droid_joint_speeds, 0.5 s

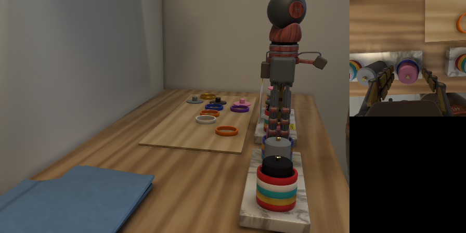R joints -25 9 43 108 0 20 30, 412 176 100, 0 0 -100, -10 -100 0, 84. Torso joints 316. Base. Camera 505 1030 372, 17 -95 -27, -98 -18 -1

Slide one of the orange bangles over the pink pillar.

[0.18, -0.18, -0.13, 0.07, 0.00, 0.22, -0.11, 0.36, 0.000, 0.000, 0.000, 0.000]
